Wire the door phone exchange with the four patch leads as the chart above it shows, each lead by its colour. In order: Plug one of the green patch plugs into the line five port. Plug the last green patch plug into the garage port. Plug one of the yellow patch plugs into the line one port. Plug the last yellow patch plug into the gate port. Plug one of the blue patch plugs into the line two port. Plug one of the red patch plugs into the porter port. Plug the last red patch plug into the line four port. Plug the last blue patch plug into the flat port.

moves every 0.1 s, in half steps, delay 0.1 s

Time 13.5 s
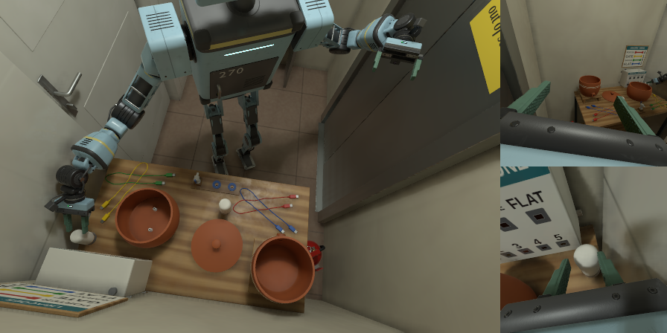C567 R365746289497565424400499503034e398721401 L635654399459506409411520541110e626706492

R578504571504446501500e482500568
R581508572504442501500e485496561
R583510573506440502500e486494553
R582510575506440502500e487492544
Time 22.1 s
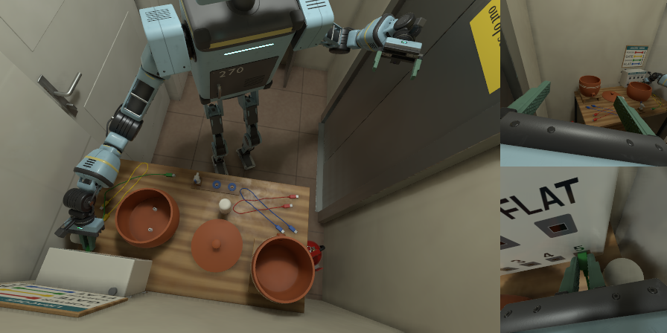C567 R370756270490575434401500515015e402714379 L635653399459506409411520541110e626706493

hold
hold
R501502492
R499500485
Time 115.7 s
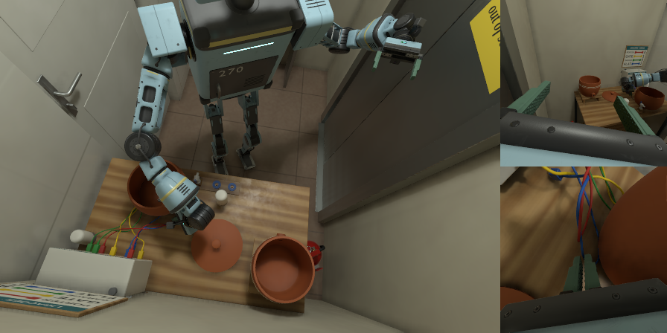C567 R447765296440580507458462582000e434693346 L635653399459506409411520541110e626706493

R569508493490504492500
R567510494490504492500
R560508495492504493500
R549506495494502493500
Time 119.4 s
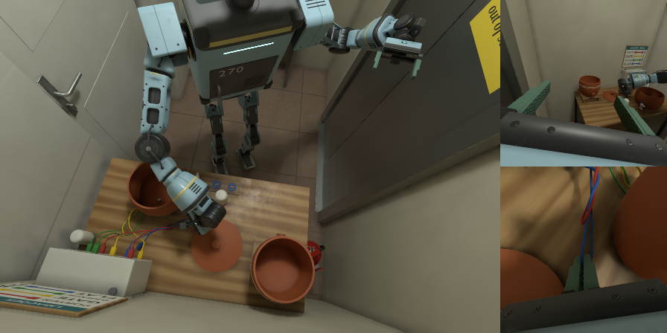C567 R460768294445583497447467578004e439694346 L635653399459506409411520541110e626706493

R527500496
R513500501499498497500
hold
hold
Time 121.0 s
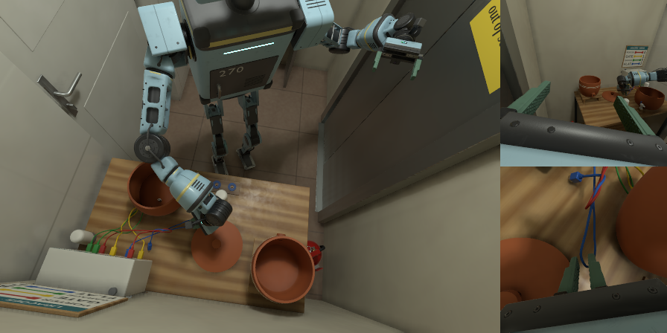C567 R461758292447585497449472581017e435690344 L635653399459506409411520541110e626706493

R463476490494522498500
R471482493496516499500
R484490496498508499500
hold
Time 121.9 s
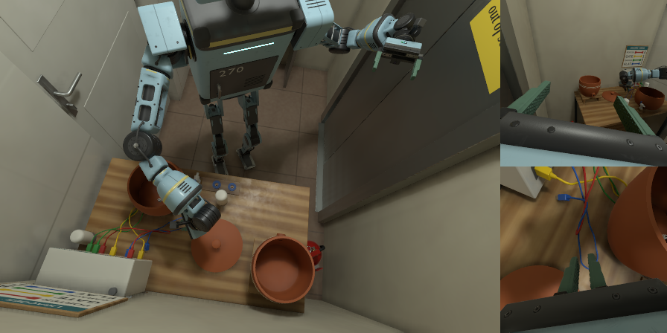C567 R454754290449586500462477590017e430688345 L635653399459506409411519541110e626706493

R473544492479506492500
R471546491480506490500e465510512
R473548492488504493500
R474548494
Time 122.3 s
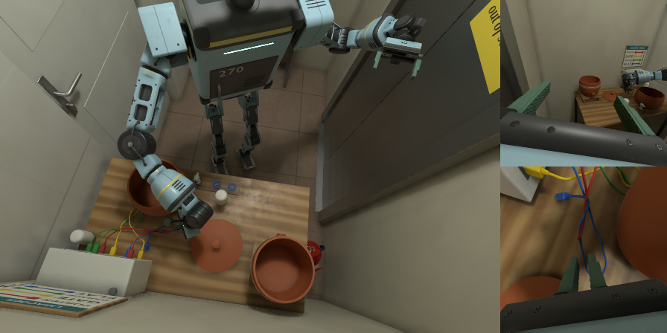C567 R447765288454588490465493593017e423691347 L635654399459506409411519541110e626706493

R478544496
R482536495
R490520498
hold
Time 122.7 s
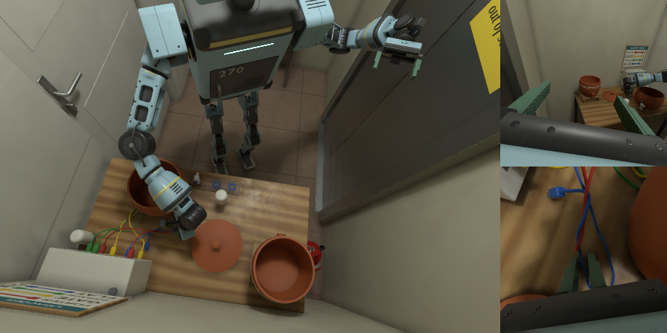C567 R443772287454588490465493593017e424694349 L635653399459506409411520541110e626706493

R500500500
R500500500500500500497
hold
R500500500500500500497
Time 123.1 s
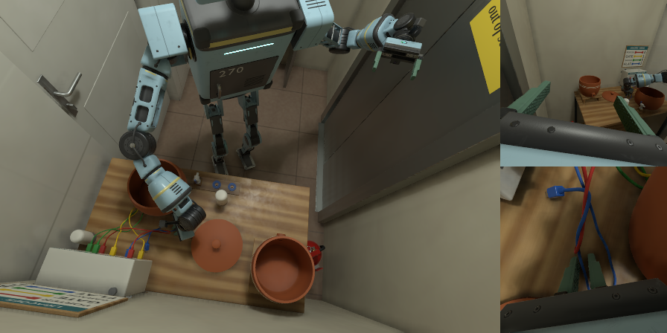C567 R443773287454588489465493593014e424694349 L635653399459506409411520541110e626706493

hold
R500500500500500500497
hold
R500500500500500500497
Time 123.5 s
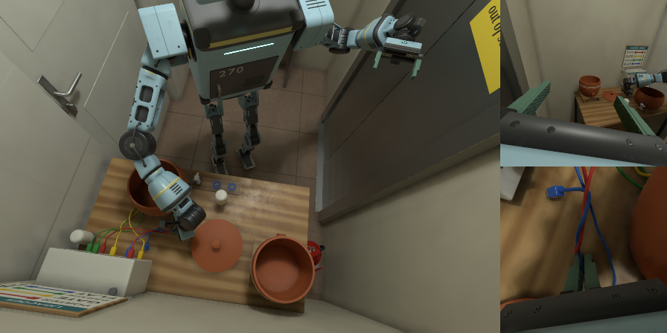C567 R443773287454588489465493593005e424694349 L635653399459506409411520541110e626706493

hold
hold
hold
R522492509
R545486517502498501507
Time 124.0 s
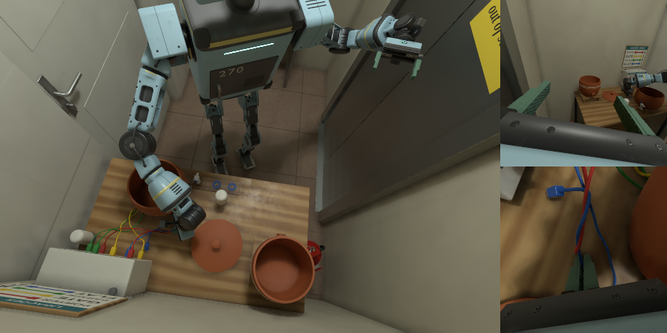C567 R445772288454588489465493593003e425694349 L635653399459506409411520541110e626706493

R556488522503490503500
R557496524507482505507
R559498525509480504500
R560498523509480504500
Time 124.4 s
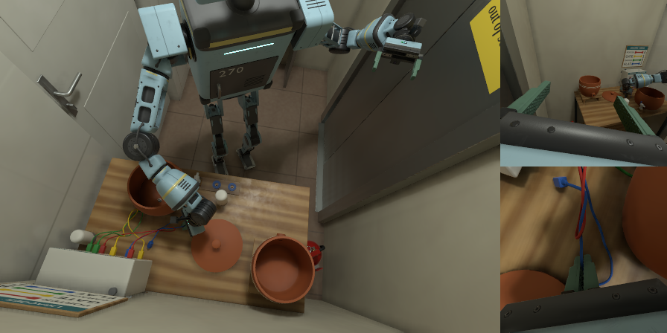C567 R455770292453588488457489590004e429695348 L635653399459506409411520541110e626706493

R552498520507482503500
R545498517507484503500
R528498511
R514500503
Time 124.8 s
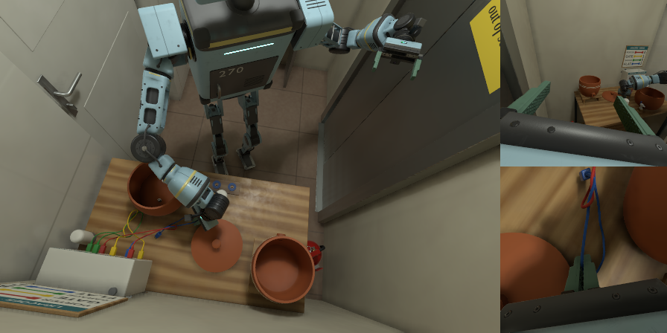C567 R465770296452587487446483583004e434695347 L635653399459506409411520541110e626706493

hold
hold
hold
hold
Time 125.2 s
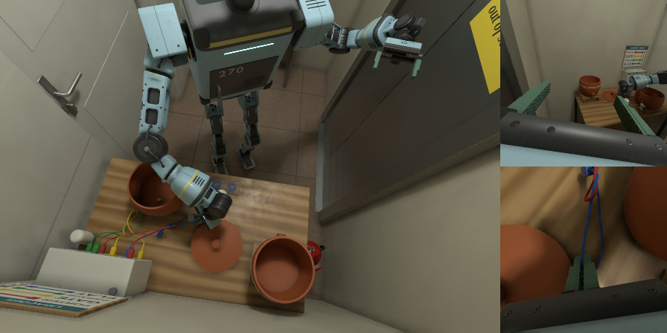C567 R466770296452587487446483583004e435696347 L635653399459506409411520541110e626706493

hold
hold
hold
R483500493
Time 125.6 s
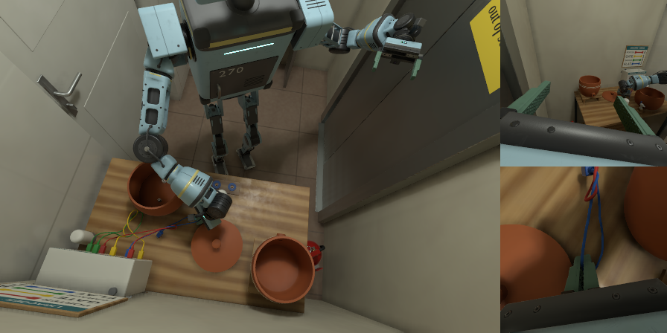C567 R466770296452587487446483583004e435696347 L635653399459506409411520541110e626706493

R468500488500498500514
R474500490
hold
hold
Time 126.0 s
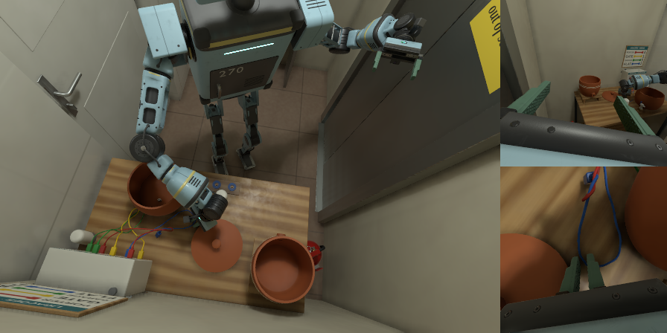C567 R462770294453587487446483582018e432695347 L635653399459506409411520541110e626706493

R502496501
R509478504
R514460503498502499500
R500452496497508501500
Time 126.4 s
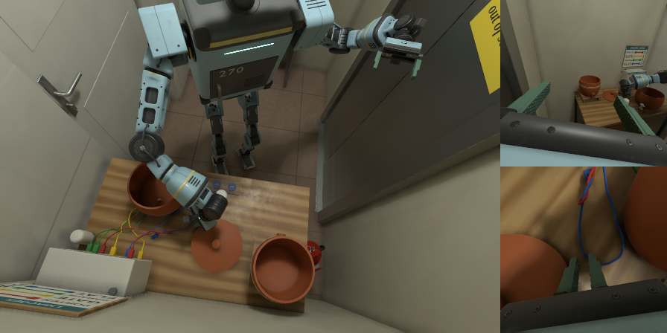C567 R463765295453587487446483582018e431693346 L635653399459506409411520541110e626706493

R477454487496516505500
R459458478493520506500
R454464476494520504500
R457472479494518504500
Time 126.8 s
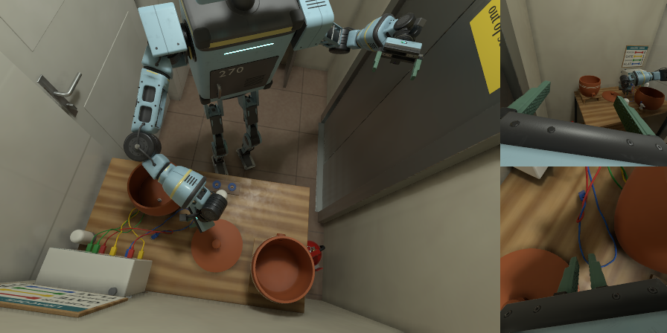C567 R457757292449585489456485589018e428689345 L635653399459506409411519541110e626706493

R467478485496514505500
R481490493
hold
R500500500500500500500
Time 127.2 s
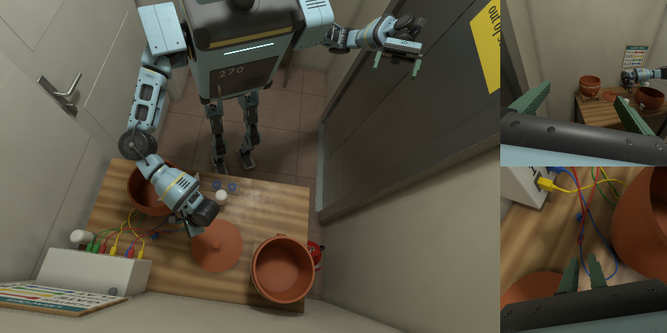C567 R452753289446584492464486592018e427688345 L635653399459506409411519541110e626706493

hold
R499500497502498501511
R484504487508490501500
R464508475516482502500
R447510464526476504500
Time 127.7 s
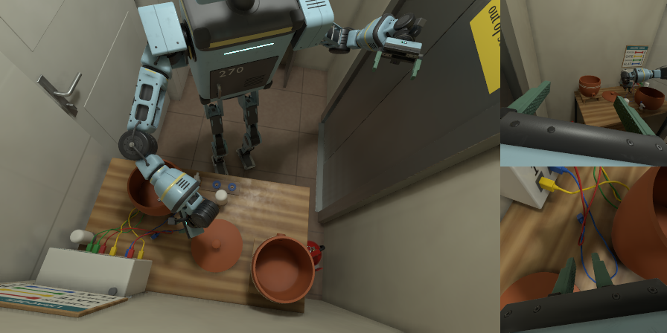C567 R449754287446584493460482590029e427687344 L635653399459506409411519541110e626706493

R439512457530470505500
R438514455532466506500
R439514457532466506500
R447516466524472505500
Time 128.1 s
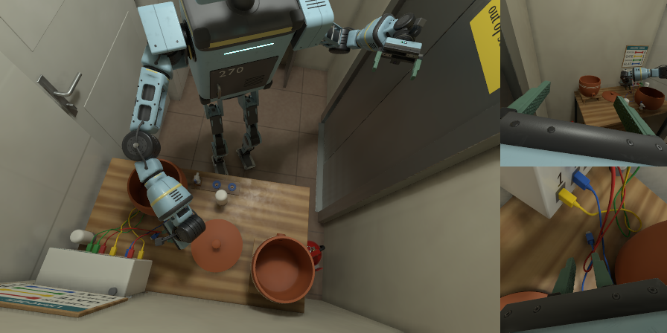C567 R436757278443582500443460572029e435686342 L635653399459506409411520541110e626706493

R454520480516480504500
R465528497510490502500
R474528507
R486520508
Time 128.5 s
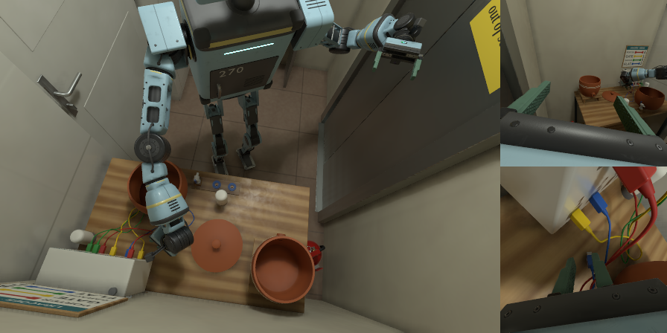C567 R426762276442581503436451559029e439688343 L635654399459506409411519541110e626706493

hold
hold
hold
R492506510499504497496
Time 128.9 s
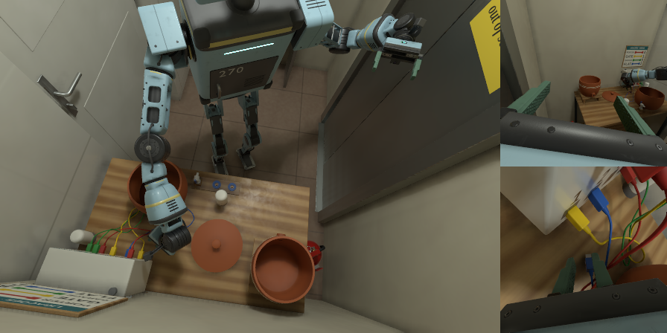C567 R425763276442581503436452559029e439689343 L635653399459506409411520541110e626706493

R486514518498508493500
R488520521497508490500
R495520518497508490500
R498520516499510491500
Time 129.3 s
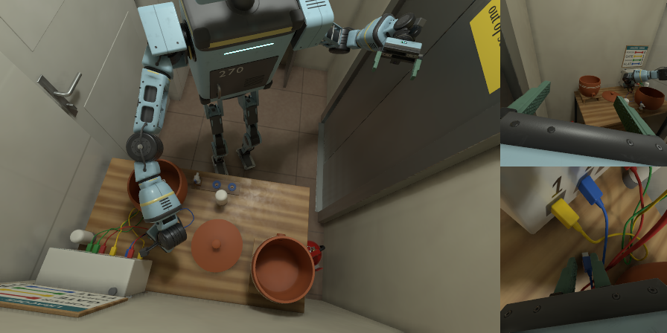C567 R423767280448585505437457564025e431690345 L635653399459506409411520541110e626706493

R501520513501508492500
R502514507500504496500
hold
hold
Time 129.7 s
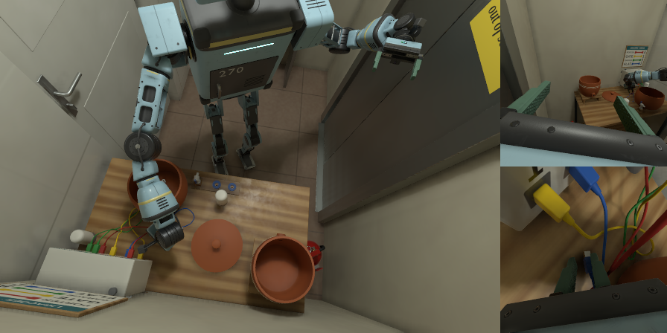C567 R423769281450586506437459566025e430691345 L635653399459506409411520541110e626706493

hold
R497498503497508503500
R493494506493516508500
R489496511492522510500
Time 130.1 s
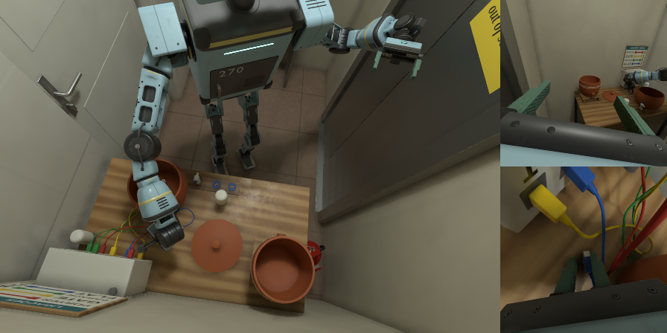C567 R422769282448585507443459571025e430691345 L635654399459506409411519541110e626706493

R487500516492524510500
R490510513493524506500
R495516509495522502500
R500512504497514501500
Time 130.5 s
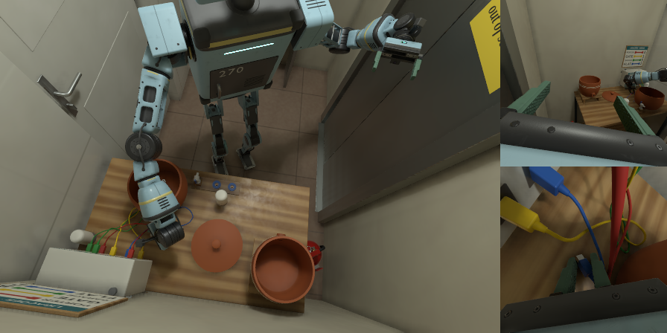C567 R420770285446583512458461582025e432692346 L635653399459506409411520541110e626706493

hold
hold
R504502495497498497500
R509504493494496493500
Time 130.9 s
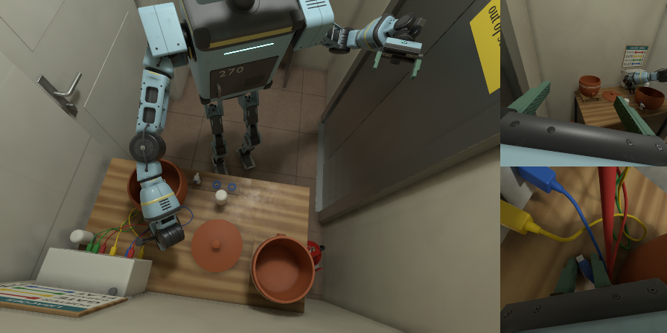C567 R421771284447584512459463583025e433692345 L635653399459506409411519541110e626706493

hold
R505502498499498497500
hold
R505502498501498498490
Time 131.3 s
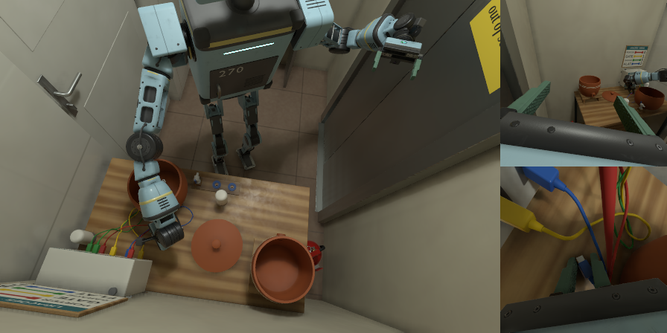C567 R421771284448585510458464583024e431692346 L635653399459506409411520541110e626706493

R503502499501498498490
R503502499498500499490
R500500500498500499492
R500500500500500500492
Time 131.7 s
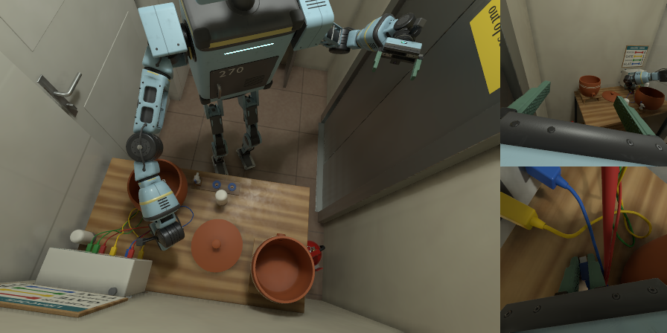C567 R422771284448585510457464583015e431692346 L635653399459506409411519541110e626706493

R500500500500500500492
hold
hold
hold
R519490478491494501500
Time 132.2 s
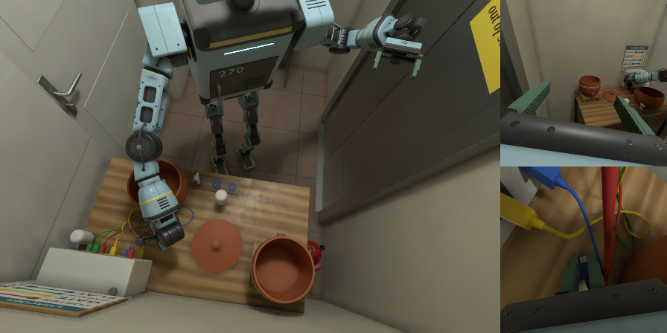C567 R422771284448585510457464583015e431692346 L635653399459506409411520541110e626706493

R539480455481484499500
R549472451477474498500
R545468457480464496500
R545466466481456495500
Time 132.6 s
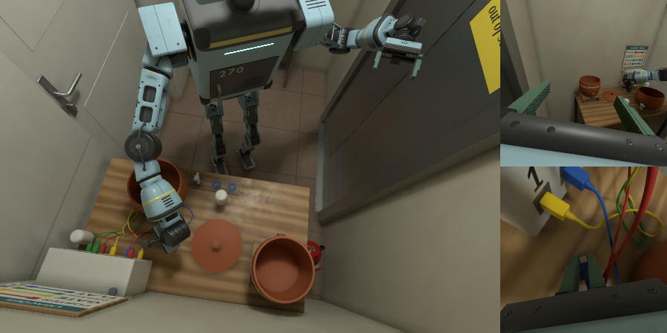C567 R430766275449585491445475580015e427689345 L635653399459506409411519541110e626706493

R545468472481452495500
R545468477482450495500
R547468480482450495500
R548470482482452495500
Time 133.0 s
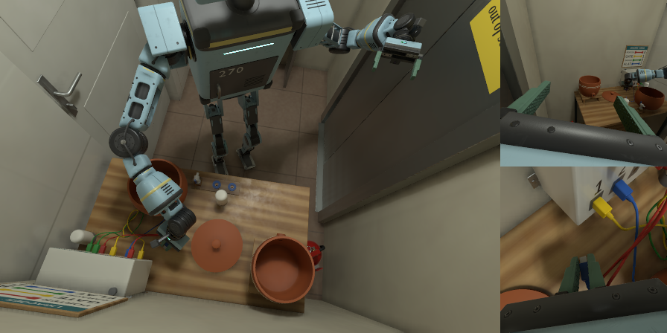C567 R441758269463583459416488552015e416685348 L635653399459506409411520541110e626706493

R547472484485454494500
R548474487490452494500
R552476488491448495500
R555478491491448495500e476482506
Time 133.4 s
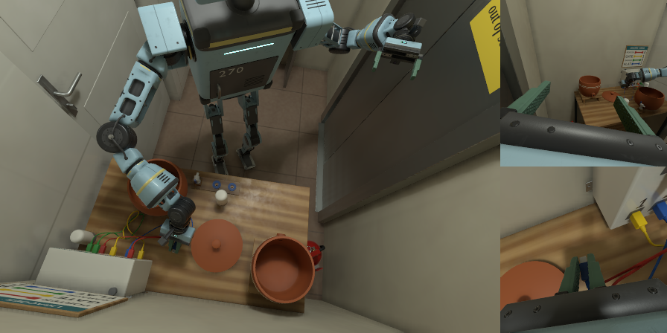C567 R452753266485580441402495518015e410683350 L635653399459506409411520541110e626706493

R556480494492448493500e481482504
R557480496492448493500
R555480496492448493500
R552484499493452495500
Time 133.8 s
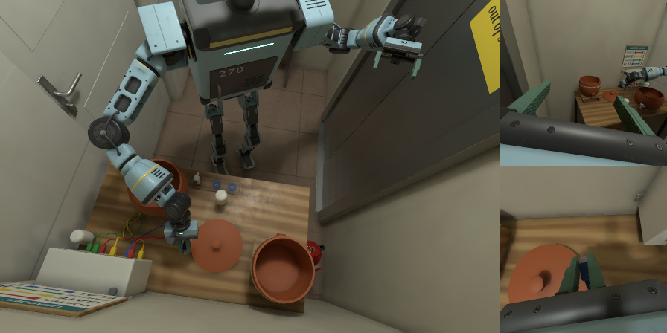C567 R462749265510577436401499483015e406679351 L635653399459506409411520541110e626706493

R541484499495462496500
R524490499497478497500
R509496499
R503500499
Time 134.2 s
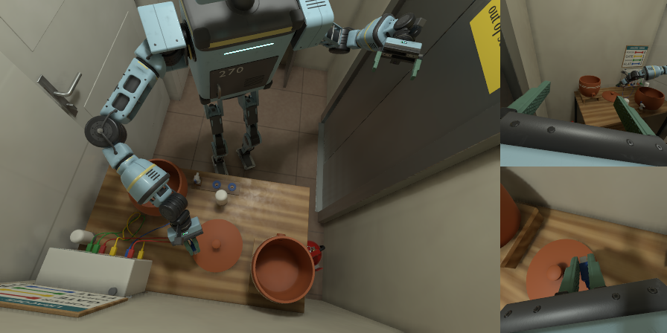C567 R469746264527574438408500460015e405678351 L635653399459506409411520541110e626706493

hold
hold
hold
hold
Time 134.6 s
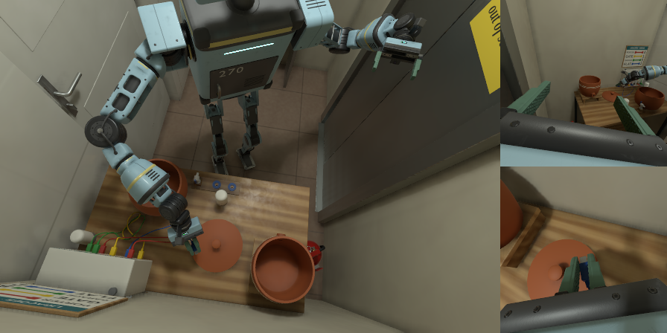C567 R469746264527574438408500460015e406678351 L635653399459506409411520541110e626706493

R526500495500494500500
R549498489500484500500
R563498486500480500500
R560500485500484500500e544494476
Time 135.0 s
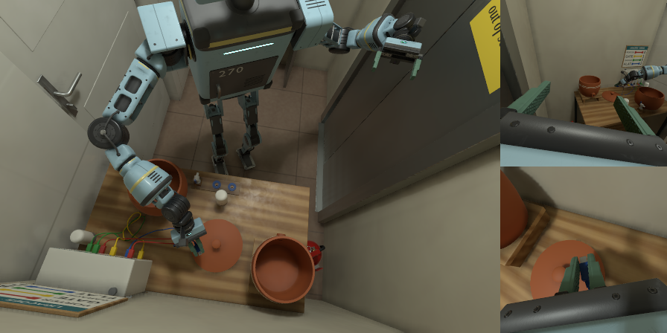C567 R477746262532574441413499451015e411678348 L635653399459506409411520541110e626706493

R521506478503500499500
R475514471504520500500
R438522467504534500500
R417528466506540502500
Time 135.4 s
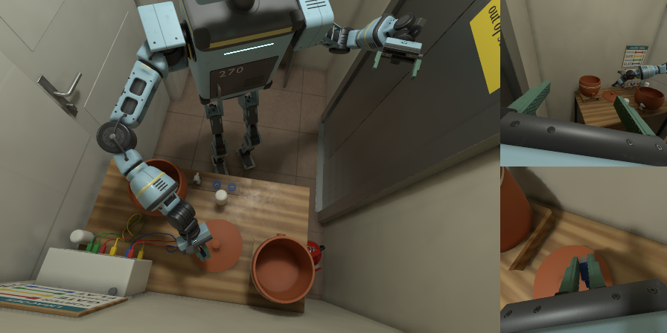C567 R476748258528575441409500457015e415679346 L635653399459506409411519541110e626706493

R410538467506544502500
R415544469506544502500
R427554478506542502500
R440558483506540502500
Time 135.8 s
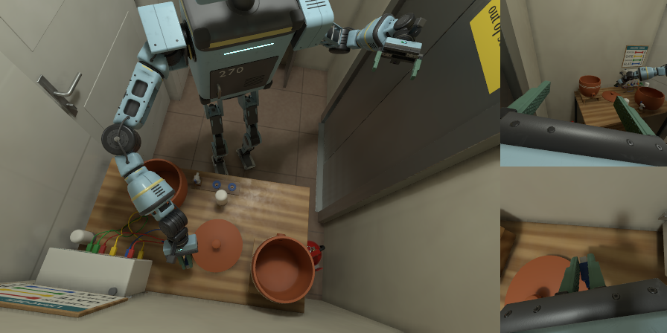C567 R457757251508578438401501488015e419684346 L635653399459506409411520541110e626706493

R457556490504532501500
R471548493502522501500
R482540495
R493532497
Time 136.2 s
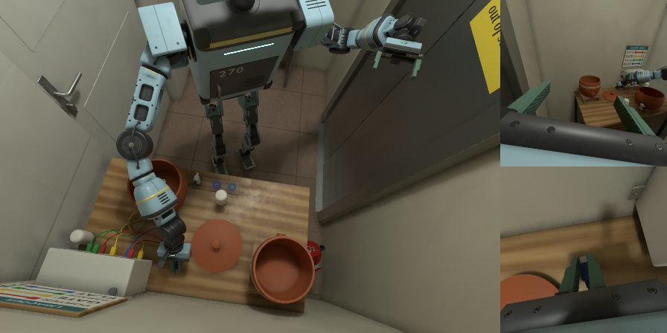C567 R448769248495580440400501510015e427690346 L635653399459506409411519541110e626706493

R498518499499502502500
hold
hold
hold
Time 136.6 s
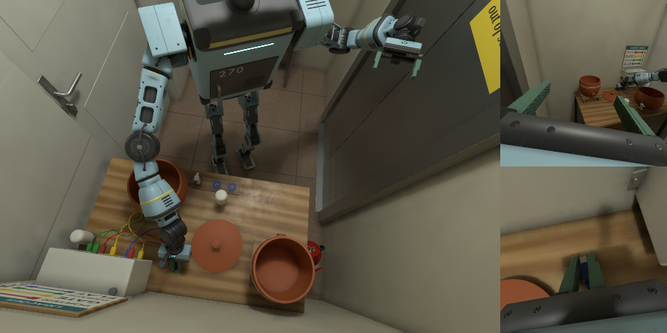C567 R448771248494580440401500510015e429692346 L635653399459506409411520541110e626706493

R498504499
R500506500501500498510
R500506500501500498506
R500502500
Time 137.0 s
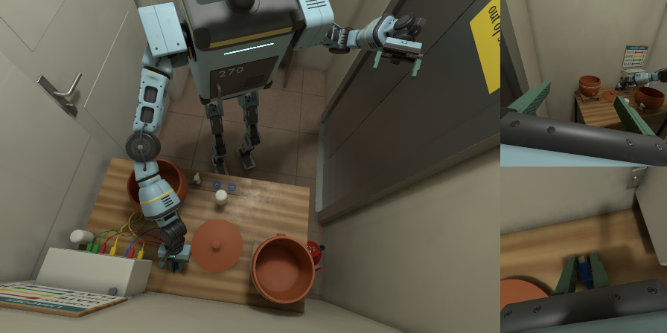C567 R448772248494580440401501510022e430692346 L635653399459506409411519541110e626706493

R502502507
R502502516
R501504520
R502506518e485494501
